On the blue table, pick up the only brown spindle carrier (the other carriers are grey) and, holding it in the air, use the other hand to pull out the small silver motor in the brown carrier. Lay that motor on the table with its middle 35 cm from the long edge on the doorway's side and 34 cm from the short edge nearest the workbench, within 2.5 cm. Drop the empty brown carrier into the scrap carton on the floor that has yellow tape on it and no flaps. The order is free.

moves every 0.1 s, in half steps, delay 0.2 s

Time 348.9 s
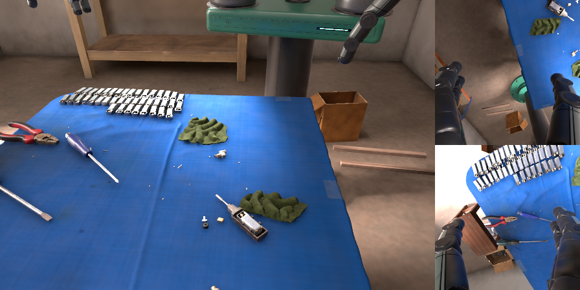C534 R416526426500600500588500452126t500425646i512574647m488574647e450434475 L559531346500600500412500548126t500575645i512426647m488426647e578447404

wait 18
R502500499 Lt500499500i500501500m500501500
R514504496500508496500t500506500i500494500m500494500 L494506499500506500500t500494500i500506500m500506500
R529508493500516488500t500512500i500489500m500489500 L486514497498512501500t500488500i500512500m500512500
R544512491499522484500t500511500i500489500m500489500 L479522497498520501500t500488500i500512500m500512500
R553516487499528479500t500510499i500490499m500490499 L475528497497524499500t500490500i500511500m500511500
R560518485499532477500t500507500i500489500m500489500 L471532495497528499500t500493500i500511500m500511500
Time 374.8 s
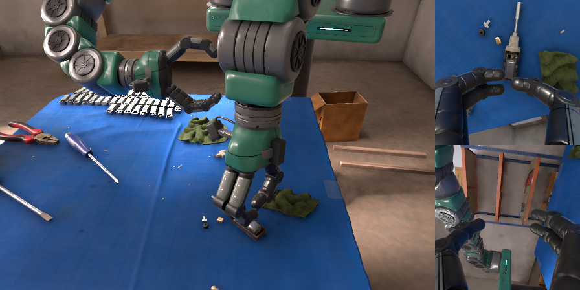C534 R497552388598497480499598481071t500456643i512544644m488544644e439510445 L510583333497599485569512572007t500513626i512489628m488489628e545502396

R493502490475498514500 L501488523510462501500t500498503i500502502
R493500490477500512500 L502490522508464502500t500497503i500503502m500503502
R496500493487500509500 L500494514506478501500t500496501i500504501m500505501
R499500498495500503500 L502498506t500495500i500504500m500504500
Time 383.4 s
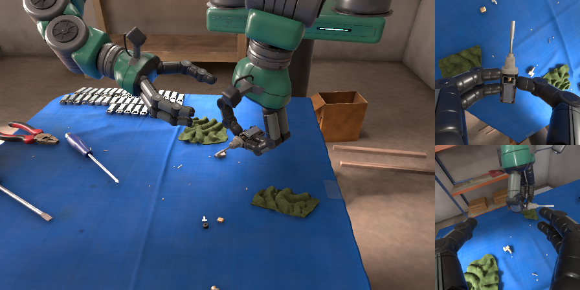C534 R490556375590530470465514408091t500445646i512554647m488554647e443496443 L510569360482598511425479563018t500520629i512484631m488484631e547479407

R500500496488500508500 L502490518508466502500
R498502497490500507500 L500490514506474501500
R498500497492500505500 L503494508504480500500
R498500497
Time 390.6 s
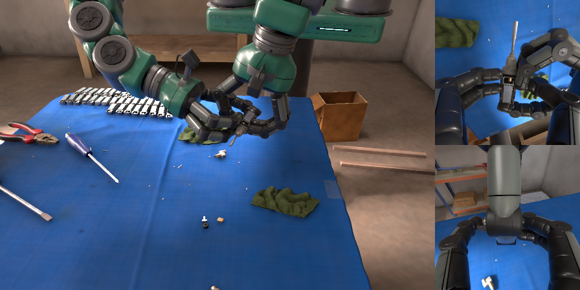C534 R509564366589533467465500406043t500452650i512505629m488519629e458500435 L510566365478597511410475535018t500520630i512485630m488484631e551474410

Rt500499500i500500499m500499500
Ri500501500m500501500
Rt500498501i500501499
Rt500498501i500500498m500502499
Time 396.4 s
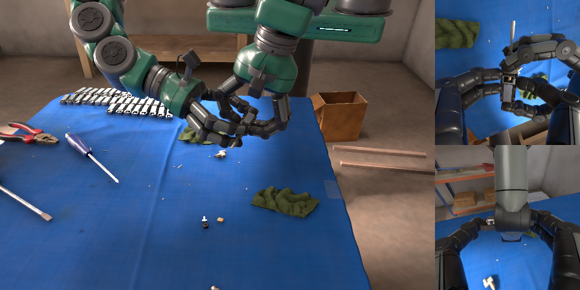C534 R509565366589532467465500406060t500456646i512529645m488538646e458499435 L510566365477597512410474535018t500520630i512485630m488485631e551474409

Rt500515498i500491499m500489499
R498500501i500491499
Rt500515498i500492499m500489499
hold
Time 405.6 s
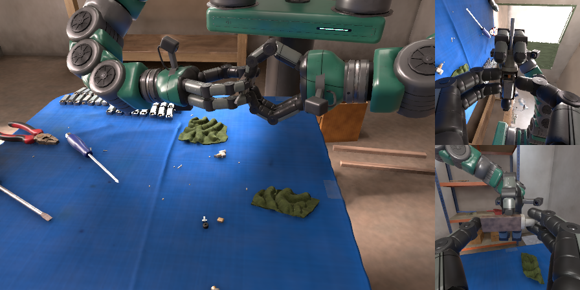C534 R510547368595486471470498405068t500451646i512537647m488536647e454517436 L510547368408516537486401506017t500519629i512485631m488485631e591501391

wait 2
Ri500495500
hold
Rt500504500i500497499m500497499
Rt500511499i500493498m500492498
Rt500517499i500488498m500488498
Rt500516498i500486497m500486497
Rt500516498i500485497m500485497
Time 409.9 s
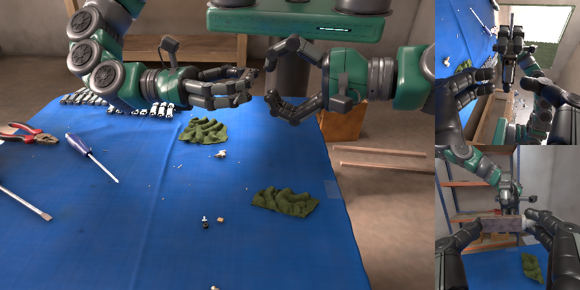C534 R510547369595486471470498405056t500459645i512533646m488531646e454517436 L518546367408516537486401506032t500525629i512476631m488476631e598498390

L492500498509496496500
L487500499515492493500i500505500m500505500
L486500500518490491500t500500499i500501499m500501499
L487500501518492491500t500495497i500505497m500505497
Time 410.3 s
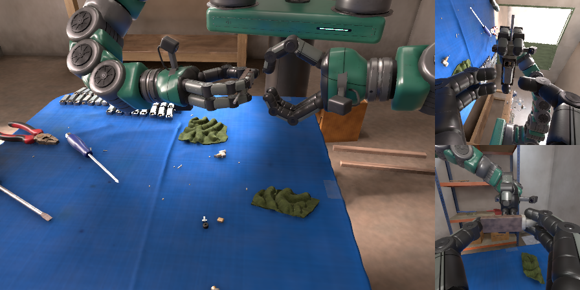C534 R510547369595486471470498405056t500459645i512533646m488531646e454517436 L517546367408516535484401501023t500521629i512480631m488480631e597498390

L488500500518492491500t500499500i500501500m500502500
L489500498515492493500t500496498i500505498m500505498
L492500498510494493500t500501502i500499502m500499502
L496502500i500499501m500499501
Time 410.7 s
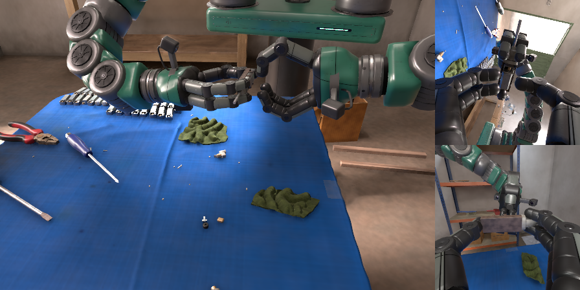C534 R510547369595486471470498405056t500459645i512533646m488531646e454517436 L514546366407517532478403487017t500518628i512483630m488483629e597495391

hold
hold
hold
L494500502
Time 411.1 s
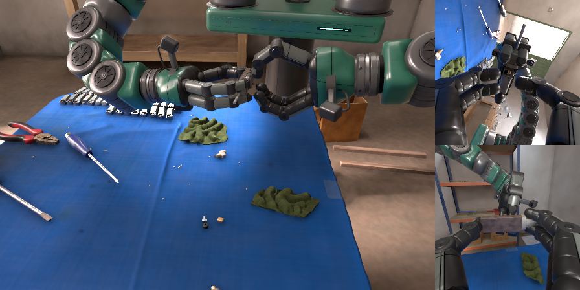C534 R510547369595486471470498405056t500459645i512533646m488531646e454517436 L513547366406518530476404484018t500518630i512483631m488483630e597494391

L488502503
L486502504
L491502504
L491502504
L491502504
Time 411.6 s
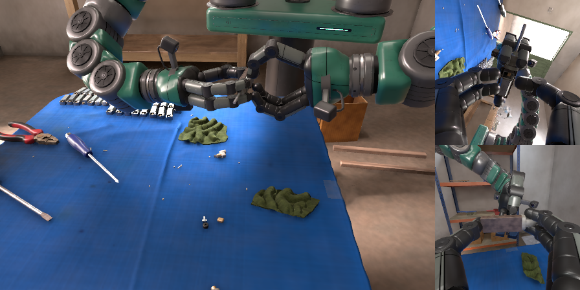C534 R510547369595486471470498405056t500459645i512533646m488531646e454517436 L511547367407518531476404484019t500518630i512483631m488483630e595495391

L492502503
Lm500499502
Lm500499503
hold
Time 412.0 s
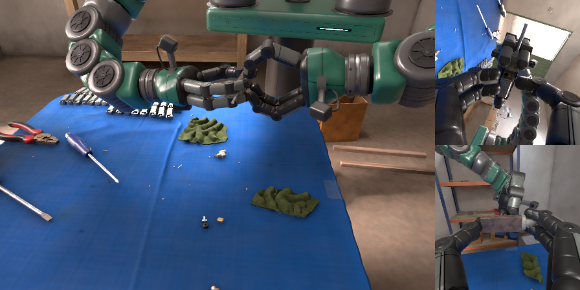C534 R509547369595486471470498405055t500459645i512532646m488530646e453517436 L510547367407518531476404484018t500518630i512483631m488483629e594495391

Lt500497500i500503500m500501502
Lt500495500i500505500m500504501
Lt500495500
Rt500532491i500473492m500474492 L497500502t500501500i500505500m500504501
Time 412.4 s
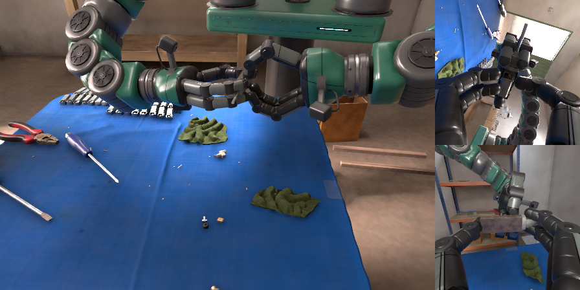C534 R509547369595486471470498405055t500459645i512532646m488530646e453517436 L510547367407518531476404484016t500517630i512484631m488484630e594495391

Rt500518493i500479494m500475492 Lt500501500i500501500m500500501
Rt500516494i500479494 Lt500497497i500504497m500505497
Rt500489508i500504504m500503503 Lt500497500i500501499m500501499
Rt500488510i500502504m500501503 Lt500496501
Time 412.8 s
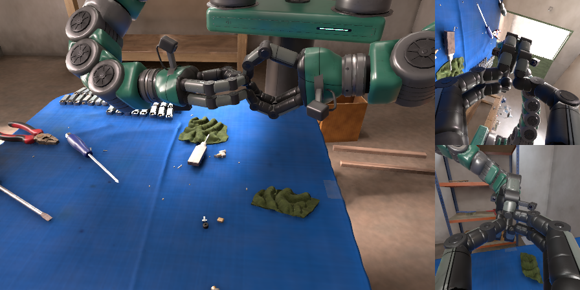C534 R509547368594486470470498405001t500495636i512512643m488513644e454517436 L509547369407518531476404484012t500515629i512485632m488486631e594494391

Rt500490508i500500502m500499502 Lt500497501
Rt500497504 Lt500496500i500501500m500501500
R500500500500500500500t500500502i500494499m500493499 L500500500t500496500
Rt500501502m500492499 Lt500496500
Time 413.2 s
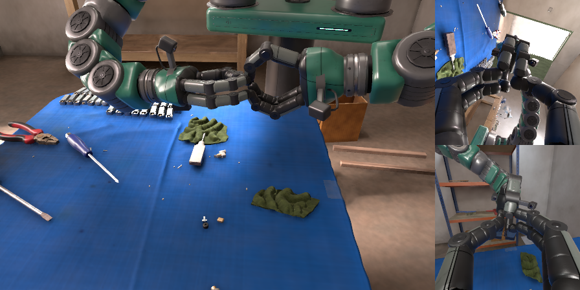C534 R509547368594486470470498405013t500488644i512517647m488519648e453517436 L510547368407518531476404484011t500512630i512486631m488484631e594494391

Rt500503501i500494500m500492499 Lt500496499i500501499m500501499
Rt500504500i500494500m500492499 Lt500500498i500503498m500503498
Rt500506499i500493499m500491498 Lt500494494i500508495m500508496
Rt500506499i500492499m500490498 Lt500488491i500513493m500513494
Rt500507499i500491498m500489498 Lt500485489i500515492m500515493
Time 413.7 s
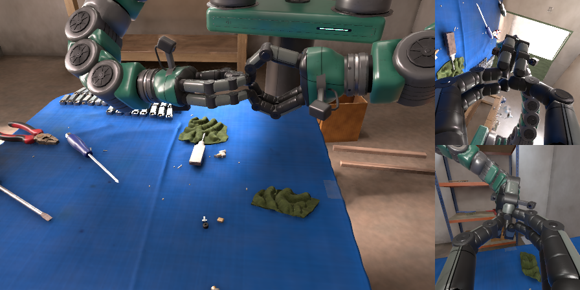C534 R509547368594486470469498405011t500488646i512514648m488517649e453517436 L510547368407518531476404484008t500510629i512486631m488484630e595494391

Lt500502501i500500501m500500501
Ri500491498m500486497 Lt500499500i500503499m500505498
Rt500498498i500500498m500492496 Lt500502502i500502498
R501502502t500490498i500507498m500497495 L499498498t500507504i500499499m500500499
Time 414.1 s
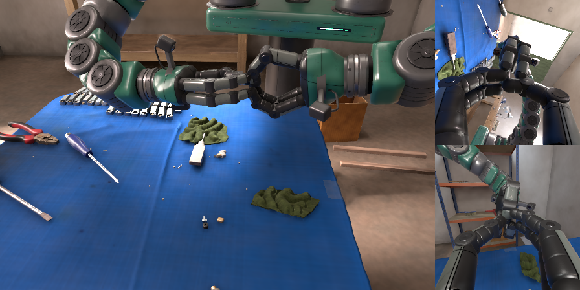C534 R508547368594486470469498405007t500490647i512511648m488518650e453517436 L510547368407518531476404484000t500504624i512489630m488487630e595494391

R498502504t500483497i500514497m500503494 L502498496t500517506i500490500m500492500
R494504506t500476498i500519499m500510495 L506498494t500520505i500486501m500488501
R487502506t500475498i500516500m500514496e483498504 L507500496t500517503i500486501m500489501
R477500508t500490501m500512501e473496506 L506500498i500492501
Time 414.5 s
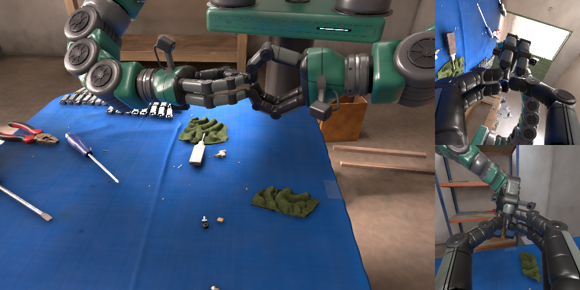C534 R508547369594486470470498405028t500475644i512522646m488520645e453517436 L511547367406518531476404484018t500517629i512482630m488481630e595494391

R467500512503502501500t500500502i500504501m500506502 L508500497t500504500i500497500m500497500
R462506515509506506500 L511500495
R462510515516510511500m500499501 L517500494
R473512513524514515500t500502500 L530500490502500499500
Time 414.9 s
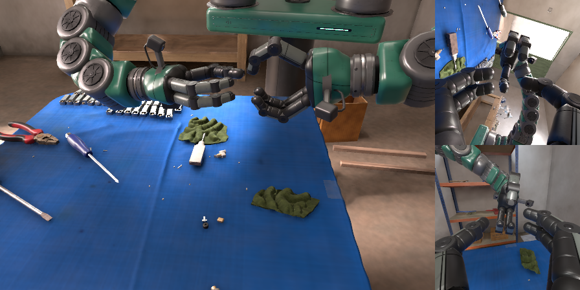C534 R502548371594488468468500405048t500466645i512531647m488532646e447515439 L512547367406518530476404484034t500526630i512475631m488475631e596495391

R485514510528518518500t500501500 L537500488504500500500
R492514505529520519500 L534500490512500497500
R492516505529518519500 L523500495520498494500
R492514505529518519500 L513500499523498492500
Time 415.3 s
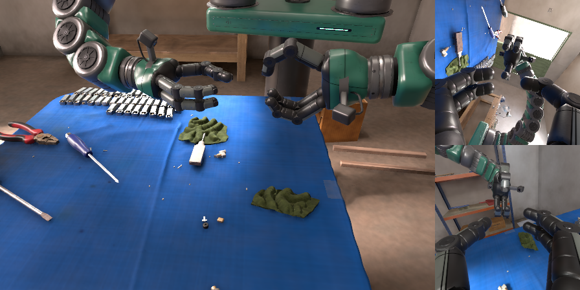C534 R498551372589505456455513411046t500468645i512531647m488531646e445501445 L519547365407518531475405480034t500526630i512475630m488475631e601496390

R492516505529518519500 L510500501525498491500
R492514505529518519500 L508500502525500491500
R491514504530520521500 L509500503524500494500
R493516504532520520500 L509498503524498494500
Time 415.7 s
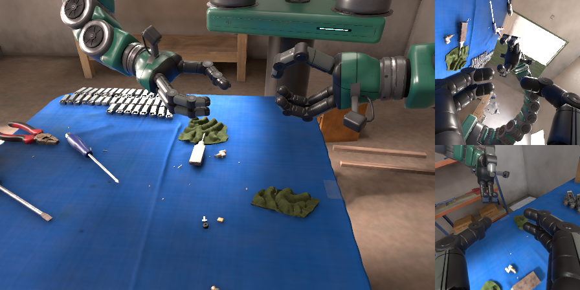C534 R496555373581525447442523422046t500468645i512531647m488531646e447488450 L521547365407518533470412463034t500526630i512475630m488475631e602496389

R492514503530520521500 L508498502526498493500
R492516503529518519500 L507498503526498493500
R493514504529518519500 L508500502526498493500
R492514503531520518500 L508498502523500492500
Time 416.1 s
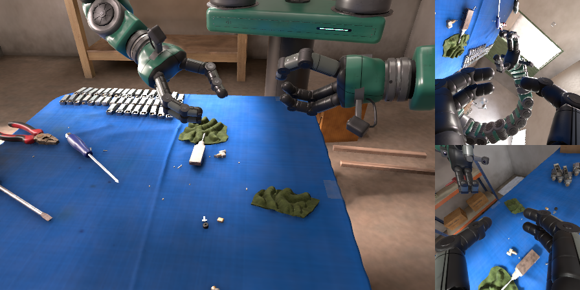C534 R494559374569547445429530437046t500468645i512531647m488531646e453476451 L523547365408516535466422448034t500526630i512475630m488475631e603497388

R494516502531520518500 L508500502523500492500
R494514502529520519500 L507500503524498494500
R494514502530520521500 L508500502526498493500
R494514502529518519500 L508500502525498491500
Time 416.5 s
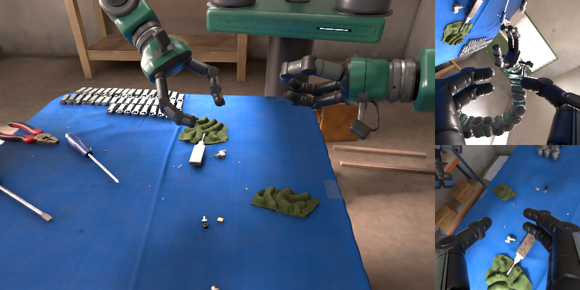C534 R492563375554566448417532454046t500468645i512531647m488531646e463467450 L525547366408515537463434434034t500526630i512475630m488475631e605498387

R495518503529518519500 L508500502525498491500
R492518503529520519500 L509498503524498494500
R494518502529520519500 L509500503524500494500
R494518502531520518500 L508500502526500493500
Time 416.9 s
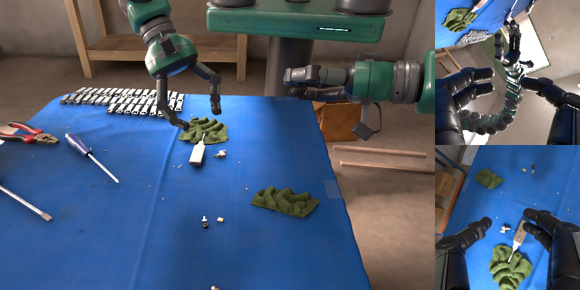C534 R490566375538582457408528472046t500468645i512531647m488531646e477462446 L527546367409513538461449423034t500526630i512475630m488475631e606498386

R494518502531520518500 L508500502526500493500
R493516500528520518500 L509498503523498492500
R494518502528520518500 L509500503523498492500
R494518502528520518500 L507500503524498494500
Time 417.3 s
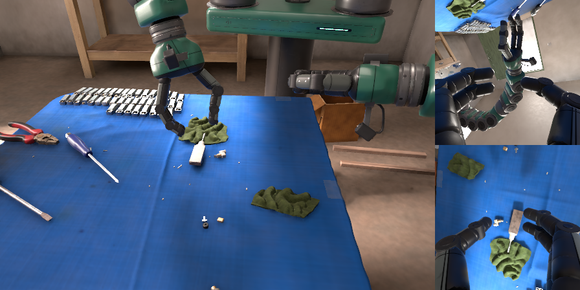C534 R488570376521594472402519491046t500468645i512531647m488531646e488464442 L529546367409511540459466415034t500526630i512475630m488475631e608500386

R493518500527520516500 L507500503524500494500
R494518502526520514500 L508500502520500494500
R493516500523518514500 L507502500516500495500
R493510497518514512500 L504502500514498496500
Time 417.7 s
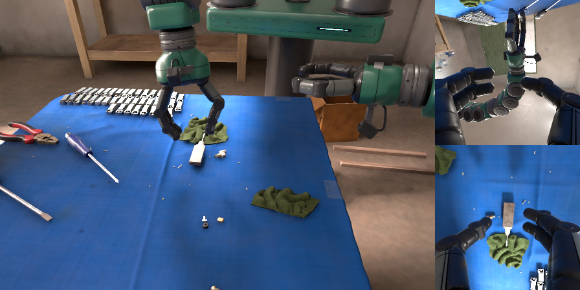C534 R486574377506599490400507507046t500468645i512531647m488531646e490471437 L530546368409509541458483411034t500526630i512475630m488475631e609501385

R496510500513510509500 L503500501509498496500
R498504501508504505500
L500500500502500499500
hold
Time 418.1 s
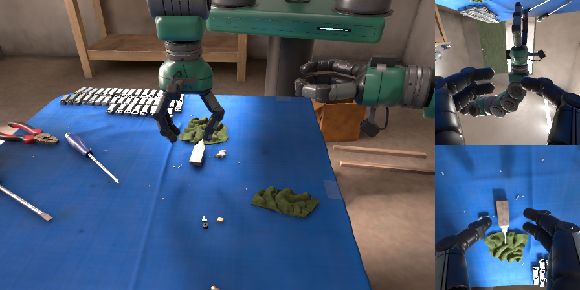C534 R485576377499600500401499515046t500468645i512531647m488531646e490476433 L531546368409508541459490409034t500526630i512475630m488475631e610501385

R500502500
R502506499t500504500i500496500m500497500
R507520500t500505500i500495500m500496500
R510534501t500505500i500495500m500496500
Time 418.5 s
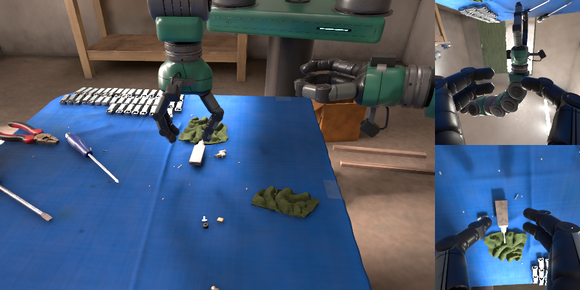C534 R485576377499600500401499515045t500469645i512531647m488530646e490476432 L531546368409508541459491409034t500526630i512475630m488475631e610501385

R510540501t500504499i500496499m500497500
R507538500t500501500i500499500m500500501
R504530502t500504499i500496499m500498500
R501522502t500512497i500491498m500491498
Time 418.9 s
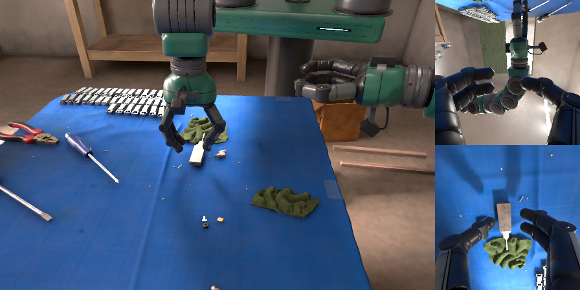C534 R487582377499600500401499515035t500474645i512526646m488527646e491480431 L531546368409508541459490409034t500526630i512475630m488475631e610501385

R500516500t500499500i500500501m500499500
R500514500t500496501i500503501
hold
hold
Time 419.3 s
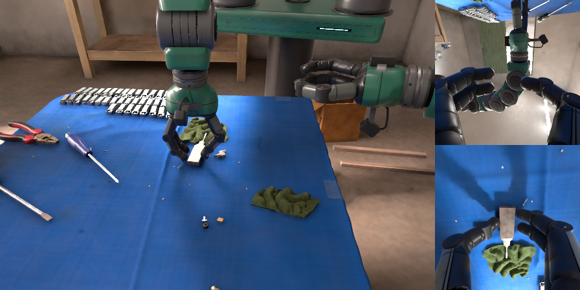C534 R487587377499600500401499515030t500476644i512523647m488524646e491484430 L531546368409508541459490409034t500526630i512475630m488475631e610501385

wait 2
Rt500503500i500496500m500496500
Rt500504500i500495500m500495500
Rt500504500i500495500m500495500
Rt500504500i500495500m500495500
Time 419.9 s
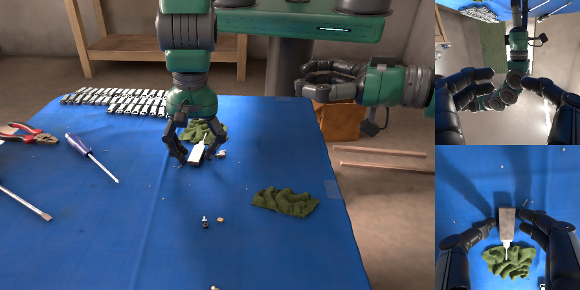C534 R487588377499600500401499515032t500475645i512524647m488524647e491484430 L531546368409508541459490409034t500526630i512475630m488475631e610501385

Rt500504500i500495500m500495500
Rt500504500i500495500m500495500
Rt500499500i500494500m500495500
Rt500499500i500500499m500498500
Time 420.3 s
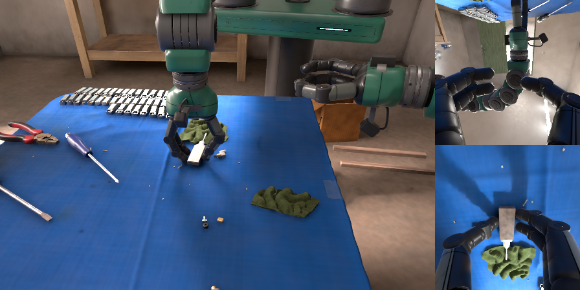C534 R487588377499600500401499515022t500479645i512519647m488518647e491484430 L531546368409508541459490409034t500526630i512475630m488475631e610501385

Rt500509497i500493497m500494498
Rt500522491i500486494m500487494
Rt500531485i500478491m500479490
Rt500529485i500477490m500478490
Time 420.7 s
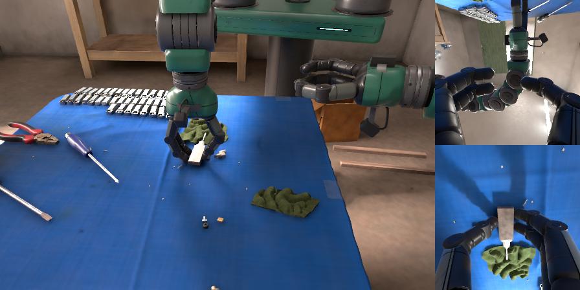C534 R487588377499600500401499515019t500480645i512517646m488516647e491484430 L531546368409508541459490409034t500526630i512475630m488475631e610501385

hold
hold
Rt500519492i500484494m500485494
Rt500504499i500496499m500496499
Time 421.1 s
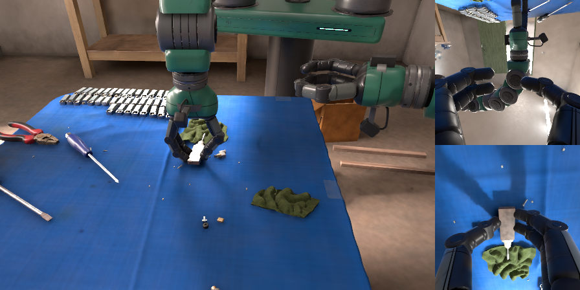C534 R487588377499600500401499515017t500482644i512516646m488516646e491484430 L531546368409508541459490409034t500526630i512475630m488475631e610501385

Rt500499500i500501500m500501500
Rt500499500i500501500m500501500
Rt500499500i500502500m500502500
Rt500499500
Rt500499499i500501499
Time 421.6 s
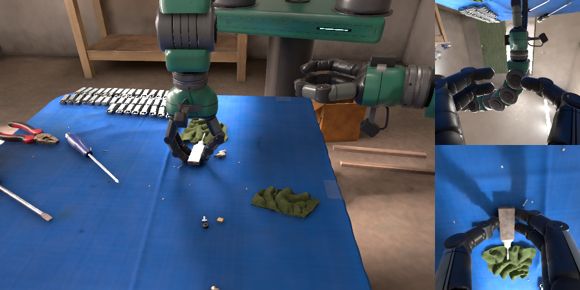C534 R487588377499600500401499514021t500480645i512518647m488518647e491484430 L531546368409508541459490409034t500526630i512475630m488475631e610501385

hold
Ri500501500m500501500
R503504501502498506500
R504504500502498511500
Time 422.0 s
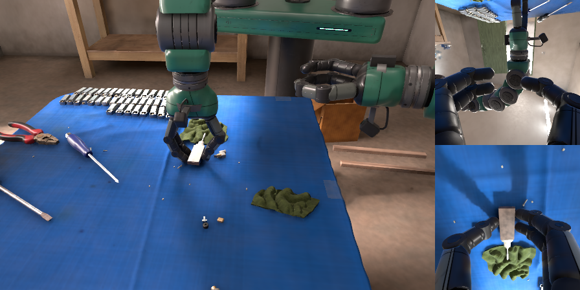C534 R487588377499600500401499515023t500479644i512519646m488519647e491484430 L531546368409508541459490409034t500526630i512475630m488475631e610501385

Rt500500501i500501500m500502500
R500500500499502503500t500501501
Rt500500501
hold
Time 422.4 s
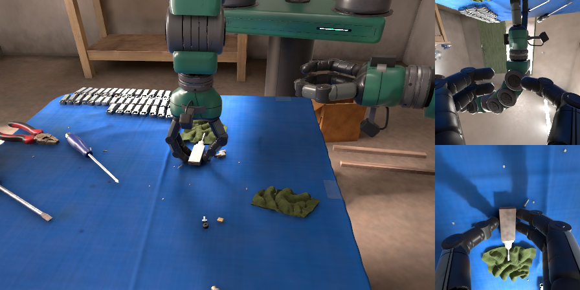C534 R488588377494600501401494513024t500478644i512520646m488520647e493485430 L531546368409508541459490409034t500526630i512475630m488475631e610501385

Rt500502501i500497501m500495500
Rt500504500i500496500
Rt500505500i500495500m500494500
Rt500501500i500494500m500499500
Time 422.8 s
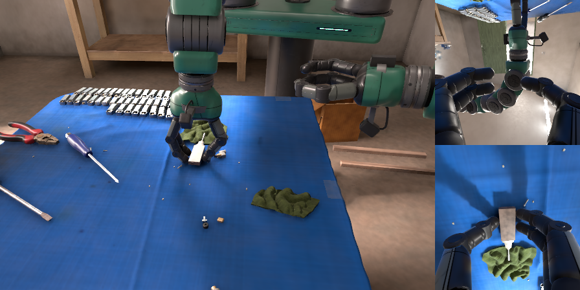C534 R488588377494600501401494514022t500480646i512519647m488518647e494484430 L531546368409508541459490409034t500526630i512475630m488475631e610501385

Rt500508497i500494498m500493497
Rt500519491i500486494m500484493
Rt500530484i500478489m500477489
Rt500530484i500478490m500477490
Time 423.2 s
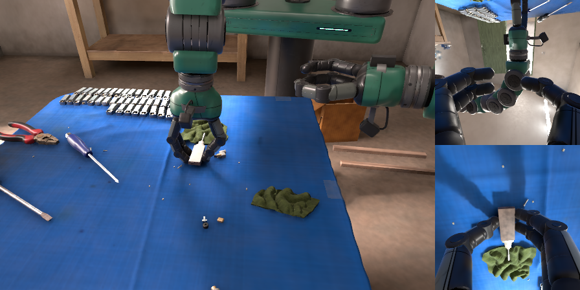C534 R487588377494600501401494514018t500481645i512517647m488516646e494484430 L531546368409508541459490409034t500526630i512475630m488475631e610501385

Rm500477490
hold
Rt500528485
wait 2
R500490500
R500480500
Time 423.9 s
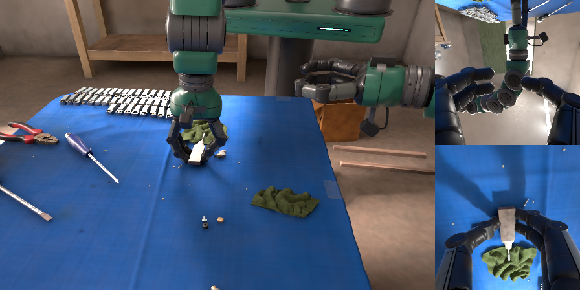C534 R488588377494600501401494514017t500482645i512516646m488516646e494485430 L531546368409508541459490409034t500526630i512475630m488475631e610501385

R500466500
R500456500
R502438499499500491500
R504430500498500482500e474454519
